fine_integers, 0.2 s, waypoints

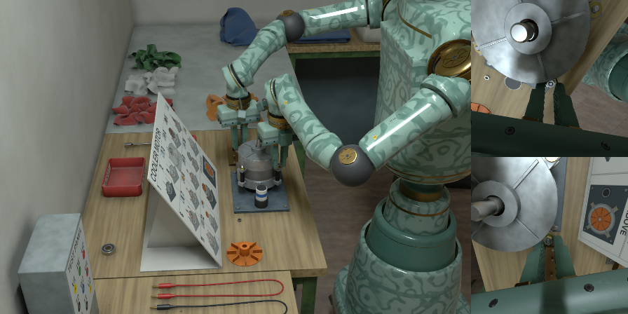R 538 -36 114, -1 1 -100, 97 26 -1, 14. L 440 74 116, 0 0 -100, -97 -25 0, 13. Base. Camera 635 1354 946, -5 -84 -53, -100 7 -1
53833,-3574,11421,-19075,-24816,-4,1421,43990,7422,11643,24858,-19199,82,1328,0,0,0

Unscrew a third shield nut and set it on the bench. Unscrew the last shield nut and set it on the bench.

53931,-3476,11469,-17508,-25943,9,960,43868,7384,11691,26020,-17645,145,863,2,17,-2
